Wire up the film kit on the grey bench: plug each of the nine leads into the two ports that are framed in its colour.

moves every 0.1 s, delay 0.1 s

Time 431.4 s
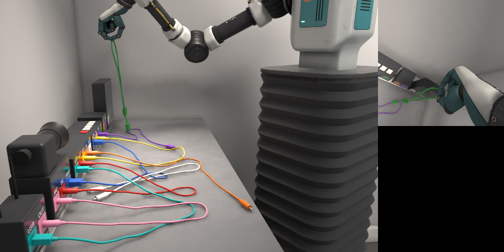C516 R429498539501597526400499506000t517543607i519554609m507545563r490543556l478542551e507503552

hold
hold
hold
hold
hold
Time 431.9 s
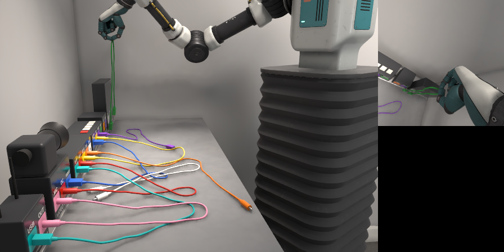C516 R429498539501597526400499506000t517543607i519554609m507545563r490543556l478542551e507503552

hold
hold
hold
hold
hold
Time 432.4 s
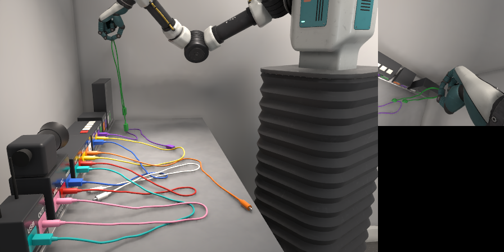C516 R429498539501597526400499506000t517543607i519554609m507545563r490543556l478542551e507503552

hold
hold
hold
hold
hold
